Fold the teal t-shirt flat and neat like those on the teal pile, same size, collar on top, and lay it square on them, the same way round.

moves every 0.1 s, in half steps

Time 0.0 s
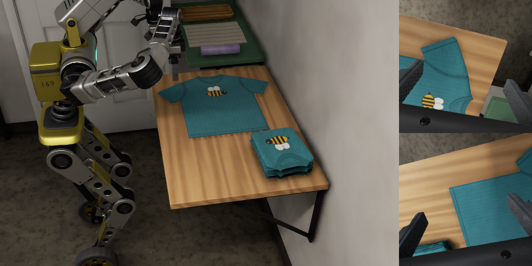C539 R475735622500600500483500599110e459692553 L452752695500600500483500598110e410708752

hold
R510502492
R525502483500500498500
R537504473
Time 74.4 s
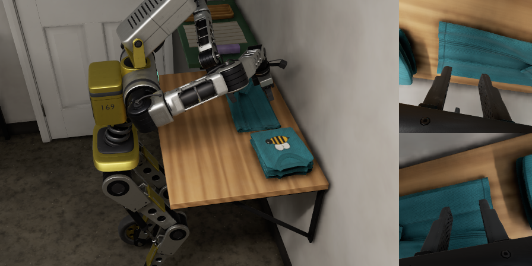C539 R569769631533594513518507402038e525701559 L533769628545588514482493598038e494690685

R514516491 L515514485500500504500
R519524487 L519522481500500506500
R521528487502500498500 L519526479500500506500
R521534487 L519532481500498508500
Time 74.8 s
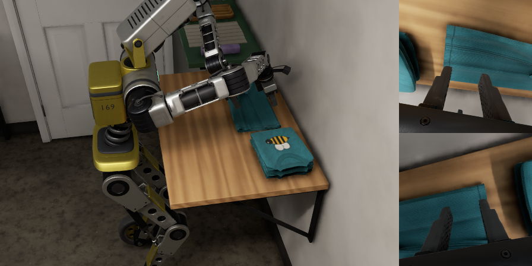C539 R573774629533593513518508402038e527704558 L537774624541590514483492598038e498693681

R517540487 L519538481500498508500
R514542489502500498500 L517544483500500508500
R512546490 L515546485500500508500
R510550492 L513548486500500510500e519528479
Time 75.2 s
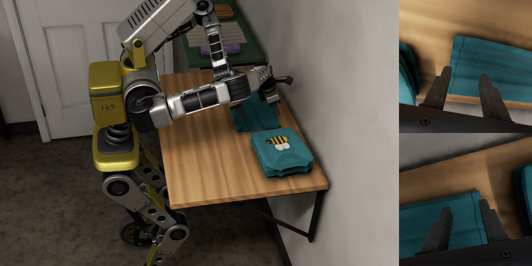C539 R576784626534593514518508402038e528709556 L540784620534593515482491598038e504700675

R508550494502500498500 L510552490500500510500e517528481
R504548496 L508550494500500508500
R502546498502502500500 L504548496500500508500
R502542498502502500500 L504544498500500508500
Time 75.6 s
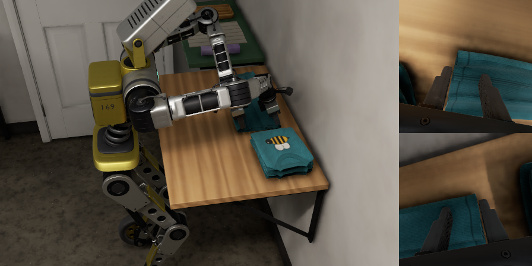C539 R577795625534593515517510402038e529715557 L542795619528595515483490598038e507707672

R502538498502500498500 L502540498500498506500
R500532500 L500534498500500504500
R500526500 L500526500500500504500
R500514500 L500514502
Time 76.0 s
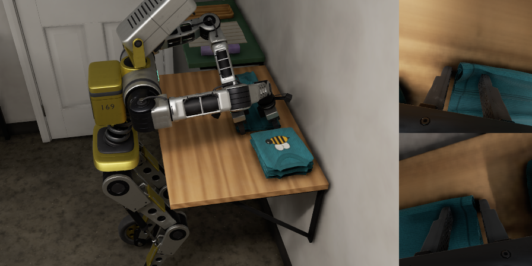C539 R577801625535592516517510402038e530719558 L542801619524596515483489598038e509713670

hold
hold
hold
R500506500500500500497 L500506500500500502497
hold
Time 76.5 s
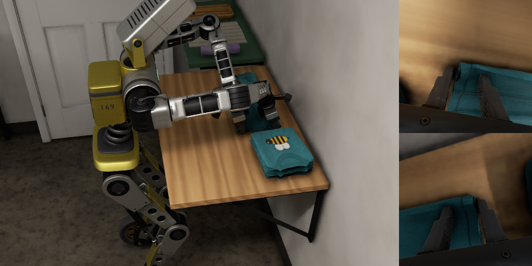C539 R577801625536592516517510402035e529719558 L542801619524596515483489598035e509713670

R500506500500500502497 L500506502500500500497
hold
R500506500500500500497 L500506502500500502497
hold
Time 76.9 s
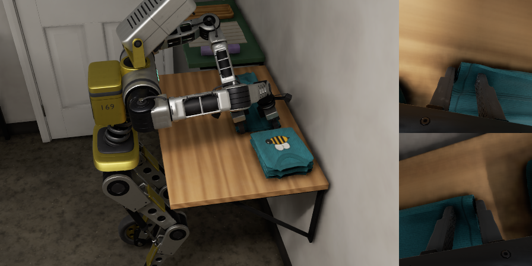C539 R577801625536592516517510402029e529719558 L542801619524596514483490598029e509713670

R500506500500500502497 L500506502500500500497
hold
R500506498500500500497 L500504502500500500497
hold
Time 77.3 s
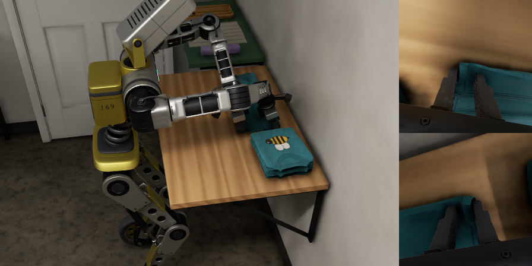C539 R577801625536592517517511402023e530719558 L542801619524596514483490598023e509713671

R500506498500500502497 L500504500500500500497
hold
R500506498498500500497 L500506500500500502497
hold
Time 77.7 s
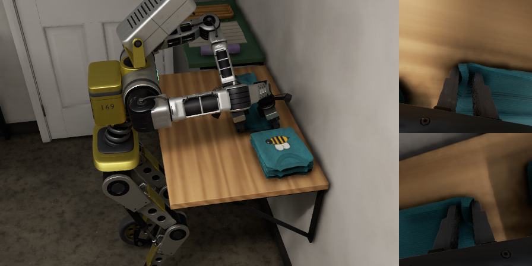C539 R577801626536592517517511402018e530719558 L542801619524596515483489598018e509713670

R500506496498500500497 L500504500500500500497
hold
R500506496498500502497 L500506500500500500497
hold
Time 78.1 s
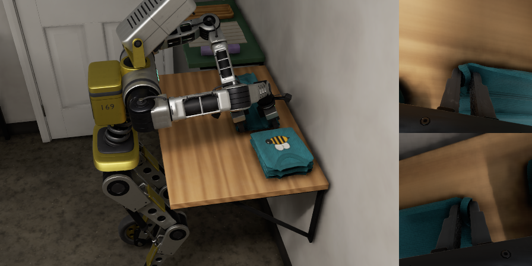C539 R577801625536592517517511402013e530719558 L542801619524596515483489598013e509713670

R502508498500500502497 L500506500498500500497
hold
R502506496498500500497 L500506500500500502497
hold
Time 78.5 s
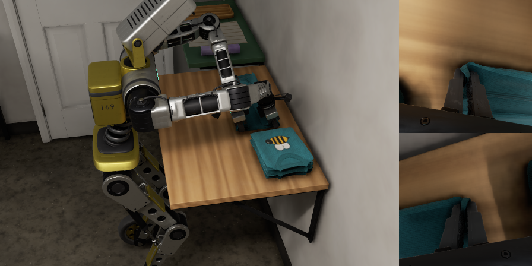C539 R577801625535592517518511402007e530719557 L542801619524596515483489598008e509713670

hold
L500506500498500500500
hold
hold
hold
